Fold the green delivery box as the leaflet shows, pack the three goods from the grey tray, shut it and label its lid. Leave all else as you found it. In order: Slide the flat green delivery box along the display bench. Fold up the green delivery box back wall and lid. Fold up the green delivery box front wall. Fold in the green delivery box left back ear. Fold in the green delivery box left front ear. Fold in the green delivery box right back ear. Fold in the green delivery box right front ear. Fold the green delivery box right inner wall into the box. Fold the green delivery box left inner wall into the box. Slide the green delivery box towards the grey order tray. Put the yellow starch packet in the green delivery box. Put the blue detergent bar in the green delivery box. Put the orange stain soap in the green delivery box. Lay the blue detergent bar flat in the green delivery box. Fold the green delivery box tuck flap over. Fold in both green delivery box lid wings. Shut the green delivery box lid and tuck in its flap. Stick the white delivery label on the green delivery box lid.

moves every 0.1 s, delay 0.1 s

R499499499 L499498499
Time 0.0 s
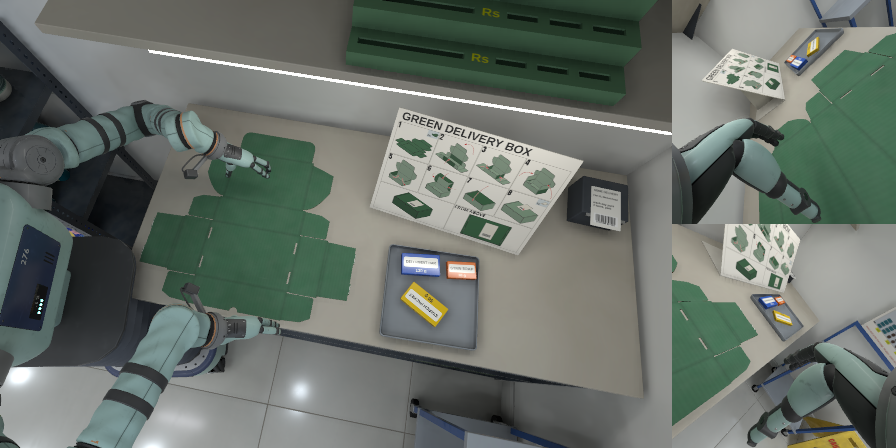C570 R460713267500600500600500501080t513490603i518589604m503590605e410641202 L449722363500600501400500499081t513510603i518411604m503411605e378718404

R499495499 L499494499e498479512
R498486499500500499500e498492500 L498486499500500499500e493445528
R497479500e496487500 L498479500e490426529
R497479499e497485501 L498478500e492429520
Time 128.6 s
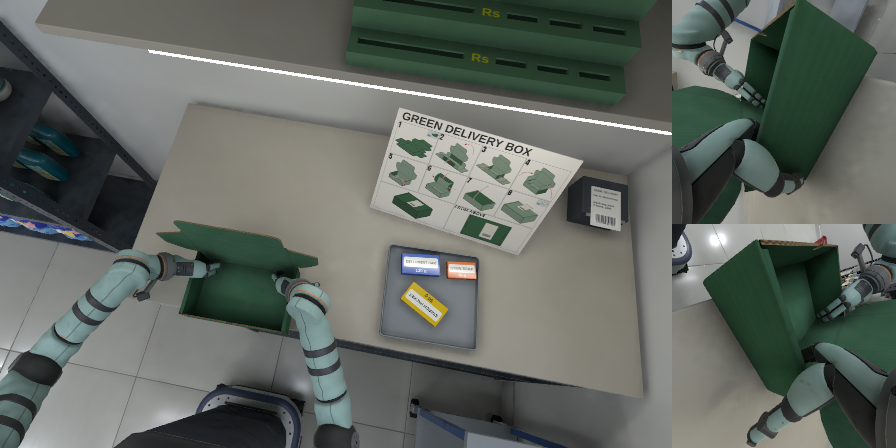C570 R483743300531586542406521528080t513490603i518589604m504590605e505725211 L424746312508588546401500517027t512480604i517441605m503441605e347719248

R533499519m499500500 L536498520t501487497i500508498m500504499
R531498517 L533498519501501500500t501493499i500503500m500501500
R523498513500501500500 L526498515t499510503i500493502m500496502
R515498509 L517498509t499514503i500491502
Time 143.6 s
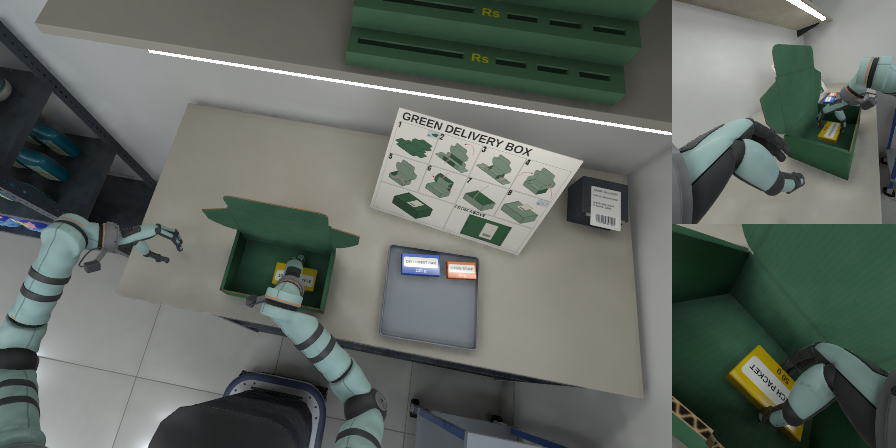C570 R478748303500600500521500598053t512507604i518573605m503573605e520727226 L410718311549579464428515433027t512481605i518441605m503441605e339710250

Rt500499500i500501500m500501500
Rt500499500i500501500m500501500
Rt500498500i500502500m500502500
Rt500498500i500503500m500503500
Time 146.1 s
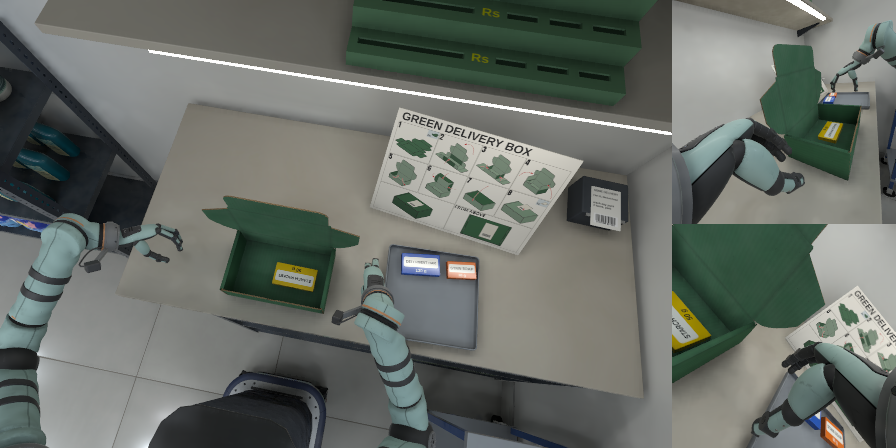C570 R527726293500600499512501599072t512496604i518581605m503582605e543723213 L410718311550579464428515433027t512481605i518441605m503441605e339710250

R553511524501498500500
R552511524501498500500
R549511523501498499500
R543509520501498499500
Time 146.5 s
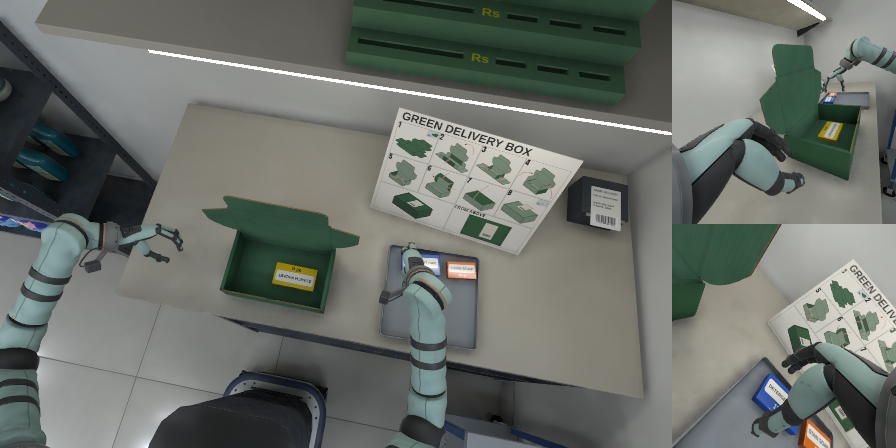C570 R550731304499600499509501600072t512496604i518581605m503582605e548718214 L410718311549579464428515433027t512481605i518441605m503441605e338710250

R529506513
R514502506
R504500502
hold
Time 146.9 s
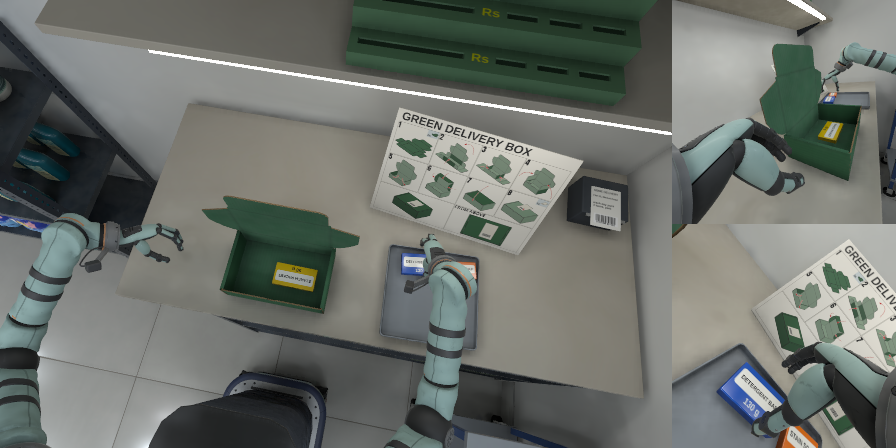C570 R561734310500600500507500600072t512496604i518581605m503582605e550714218 L410718311549579464428515433027t512481605i518441605m503441605e338710250

hold
hold
R501514494500499500500
R502528489
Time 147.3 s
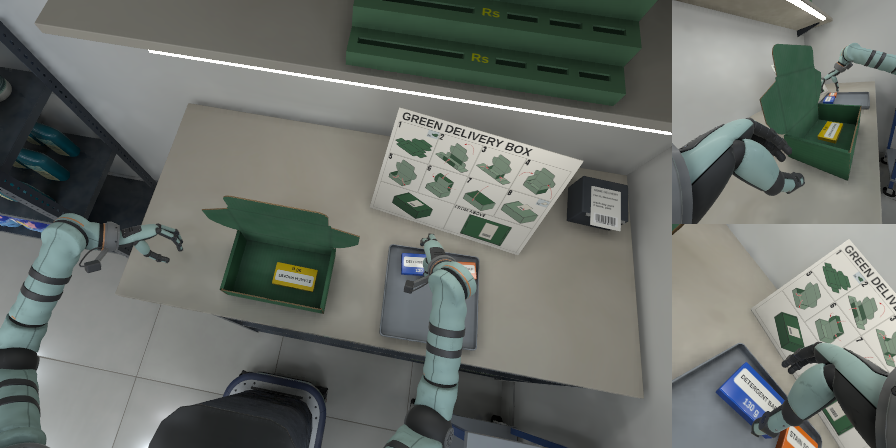C570 R561735309500600500507500600072t512496604i518582605m503582605e550714218 L410718311549579464428515433027t512481605i518441605m503441605e338710250

R501525491
R500515496
R500507495
R499502492
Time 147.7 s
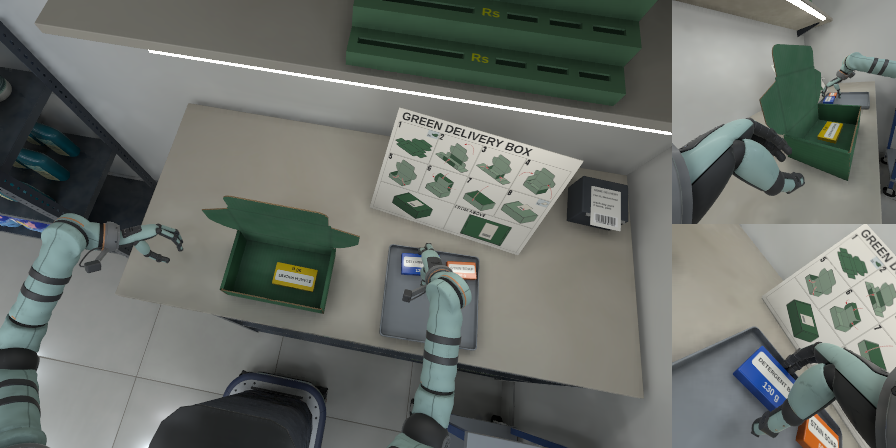C570 R561745307500600500506500600073t512496604i518582605m503582605e549718214 L410718311549579464428515433027t512481605i518441605m503441605e338710250

R499501492
R500500494m500497500
R500500495
R500500495m501496501
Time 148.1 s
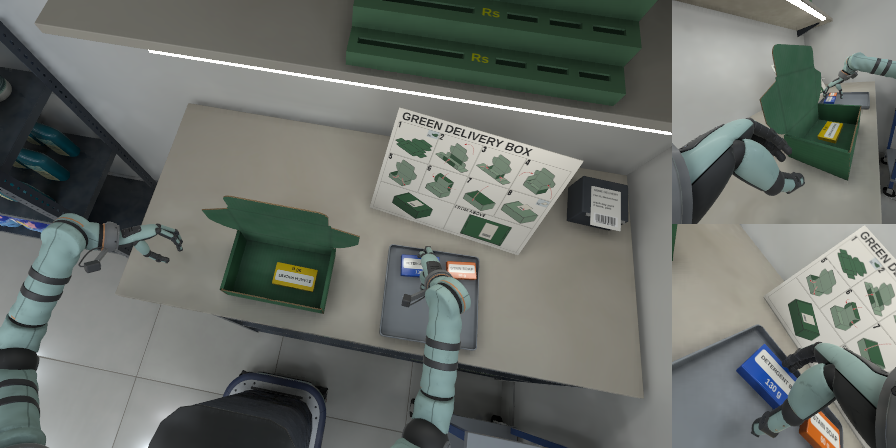C570 R561745304500600501506499600074t512496604i518582605m503584605e549719211 L410718311549579464428515433027t512481605i518441605m503441605e338710250

R501501498m501496501
R501502502i500499500m501495501
R500505503m500495501
R500507502
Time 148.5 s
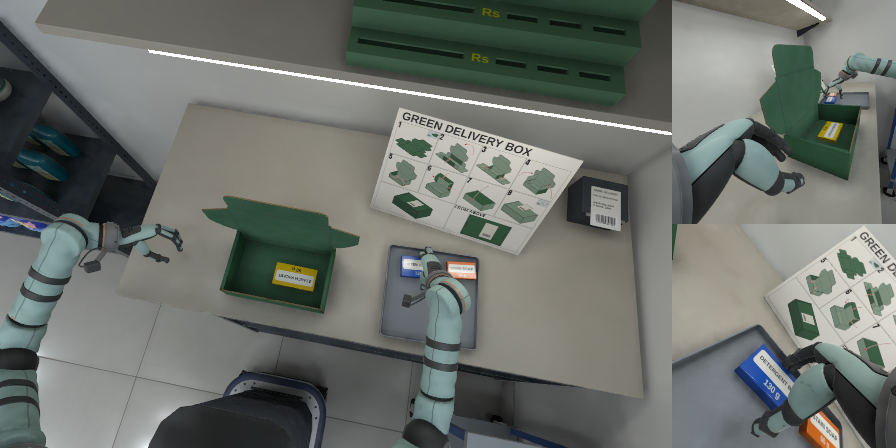C570 R561745305500600501506499600072t512496604i518581605m504581605e549719211 L410718310549579464428515433027t512481605i518441605m503441605e339710250

hold
hold
Rt501503500i500496500m500498501
R501507499t501505500i500494500m500499501
Rt500505500
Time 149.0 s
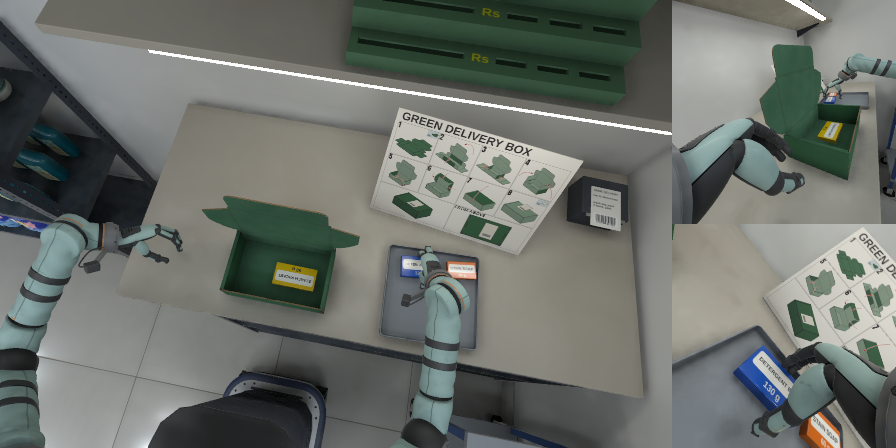C570 R561745305501600502507498600070t512497604i518580605m503579604e549719211 L410718310550579464428515433027t512481605i518441605m503441605e339710250

Rt500505500i500494500
Rt500505500i500493500
Rt500505500
Rt500505500i500498500
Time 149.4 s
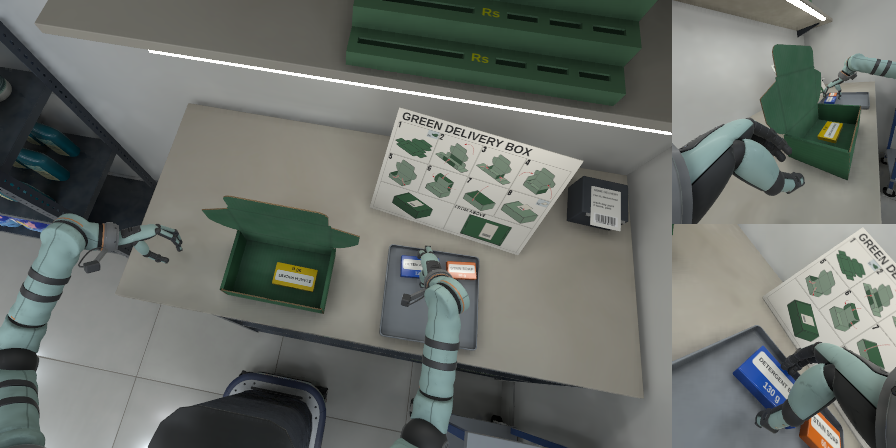C570 R561745305501600503507497600060t513504604i518576605m503578604e549719211 L409718310550579464428515433027t512481605i518441605m503441605e339710250

Rt500505500
Rt500505500
Rt500504500i500498501
Rt500504500
Rt500504500
Ri500499500
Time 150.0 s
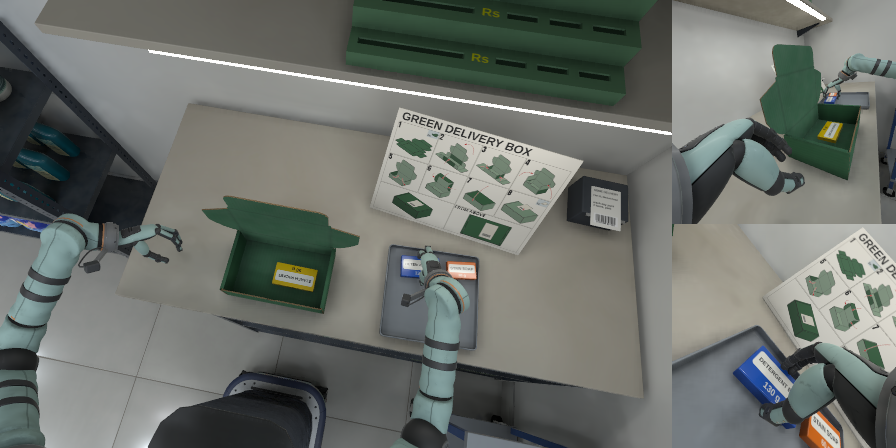C570 R561745305501600503507497600053t513512604i518577605m503579604e549719211 L409718310550579464428515433027t512481605i518441605m503441605e339710250

Rt500503500
Rt500503500
Ri500499500
Rt500503500
hold
Rt499502500
Rt499502500
Rt500502500
Rt500503500
Rt500499500i500497501m500498502
Rt500503499i500494500m500497501
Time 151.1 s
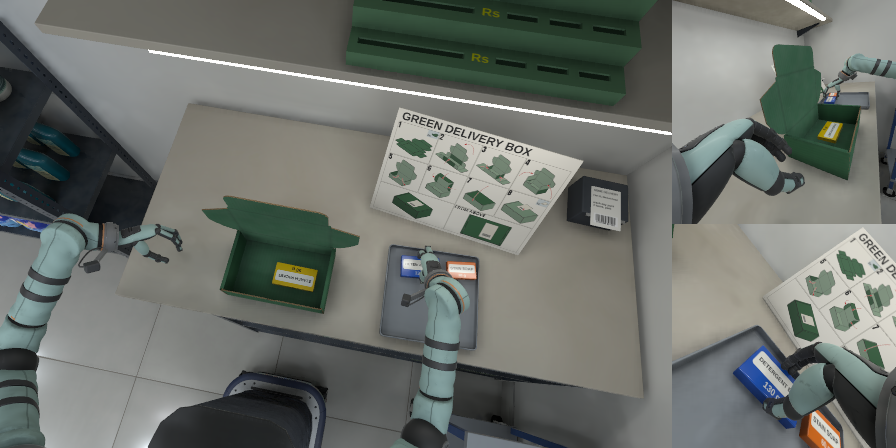C570 R561745305501600502507497600047t513518605i518577605m503579604e549719211 L409718310550579464428515433027t512481605i518441605m503441605e339710250

Rt501507498i500492500m500495501
Rt501509498i500491500
hold
hold
R501507498
R501508498
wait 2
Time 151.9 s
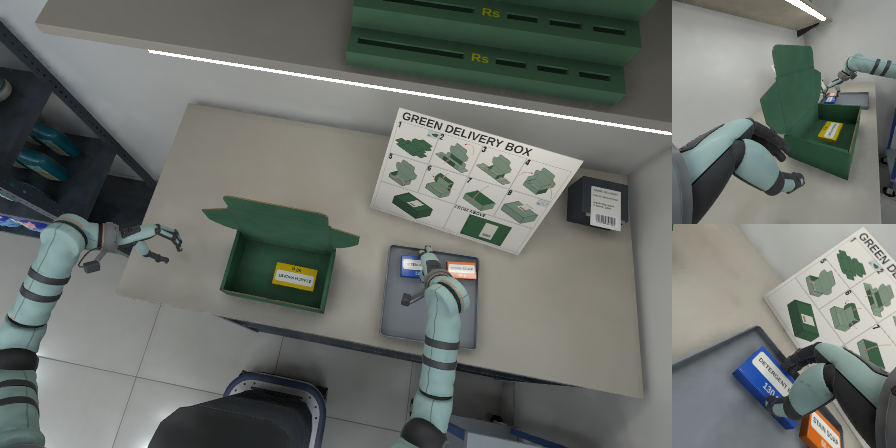C570 R561745305501600502507498600043t513521604i518576605m503578604e549719212 L409718310550579464428515433027t512481605i518441605m503441605e339710250

R501509498
hold
R501510497
hold
R501509498
hold
R501507498
R501503498
R501496498
R501479497e502495505
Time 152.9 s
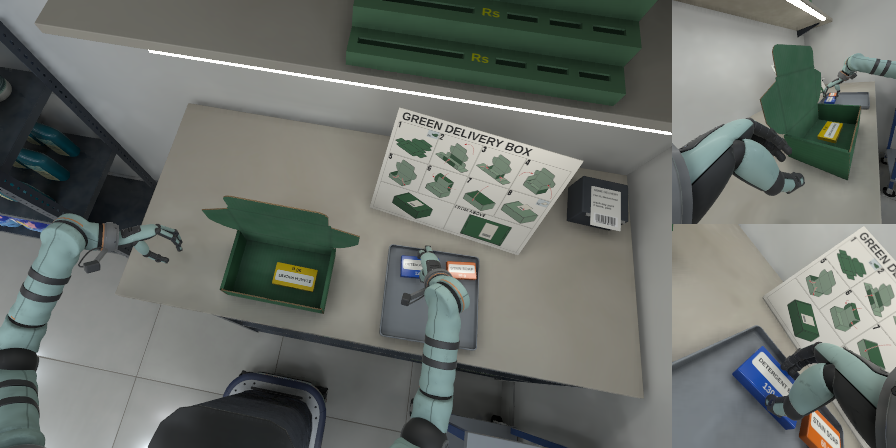C570 R561745305501600502507498600042t513522603i517576605m503578604e549719212 L409718311550579464428515433027t512481605i518441605m503441605e339710250

R500461497
R498451492
R497453488
R498471491
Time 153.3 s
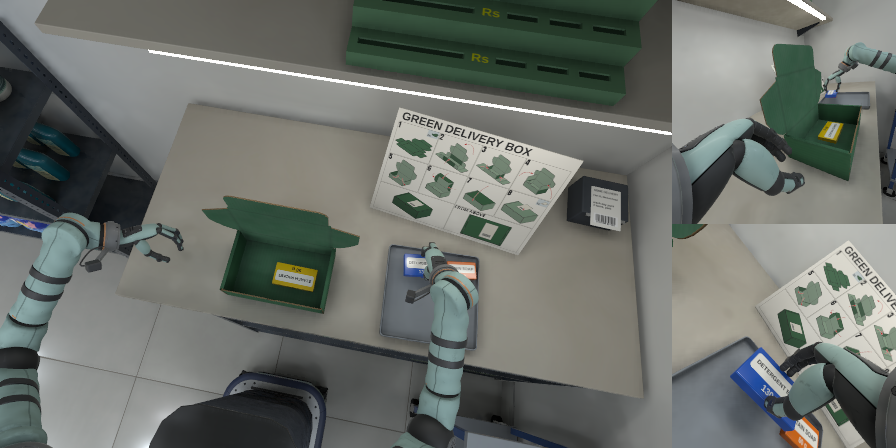C570 R561732304500600500507500600041t513521604i518574605m503576605e551715213 L410718311549579464428515433027t512481605i518441605m503441605e338710250

hold
hold
hold
R478496492500501500500
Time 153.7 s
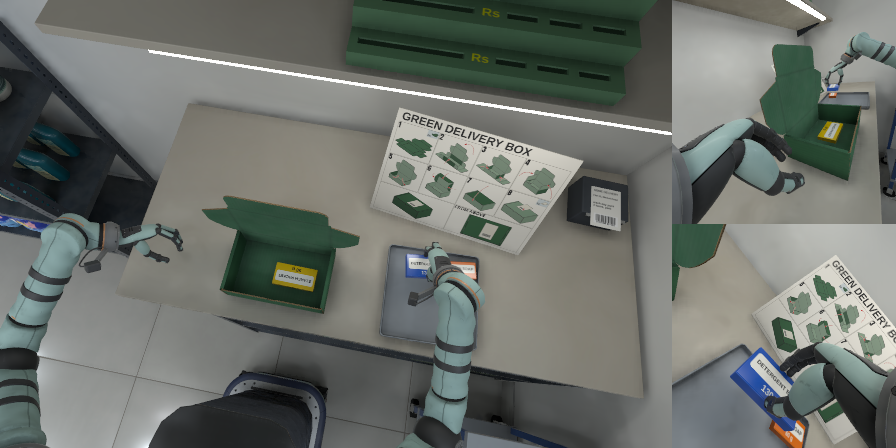C570 R560725302500600500506500600041t513521604i518573605m503576605e553713213 L410718311549579464428515433027t512481605i518441605m503441605e338710250

R457494484500502500500
R449494480500503500500e490514494
R448494480500503500500
R448495481500503500500
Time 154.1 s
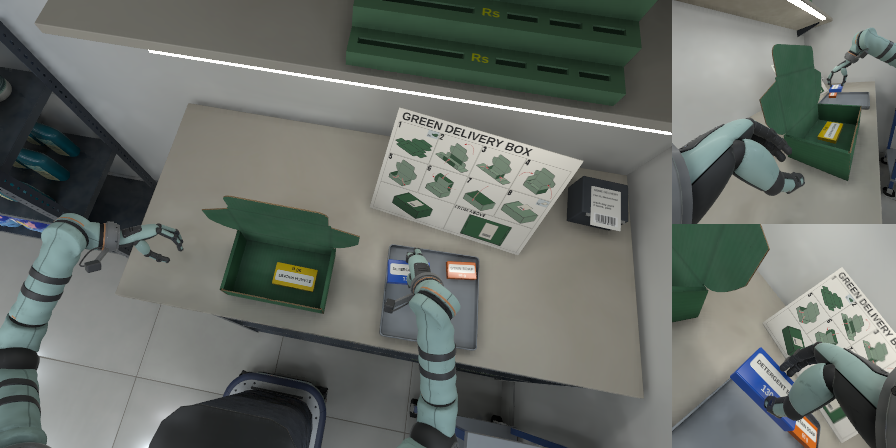C570 R546724297501600500509500600041t513521604i518573605m503576605e551717211 L410718311549579464428515433027t512481605i518441605m503441605e338710250

R449495482500502501500
R449495482500502501500e486508508
R449495482499503501500e483508512
R449495486499503501500e481505517
